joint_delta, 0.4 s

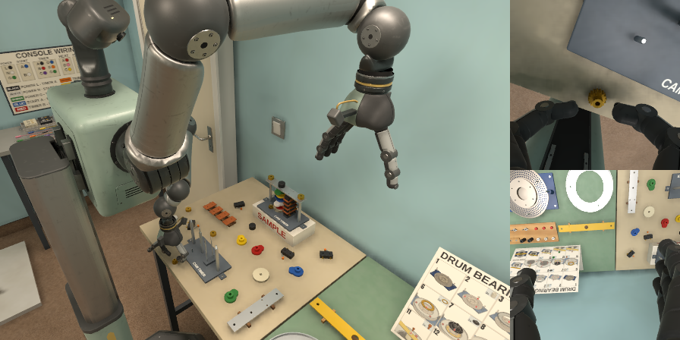R joints 7 147 -8 97 -84 56 2, 354 -528 625, 0 0 -100, 0 100 0, 126, tips 0 -75 145, 23 74 147, 0 74 147, -23 74 147. L joints 64 5 -131 117 -59 -42 -51, 172 36 23, -2 -4 -100, 35 -94 3, 32, tips 0 26 129, 23 -102 129, 0 -24 130, -23 -102 129. Torso joints 938. Base. Camera -138 -809 939, 54 65 -53, 77 -64 0

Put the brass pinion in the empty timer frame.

R499500500499500501499500 L465521514472506484452489t500495500i500500500m500507500r500500500 B500500500
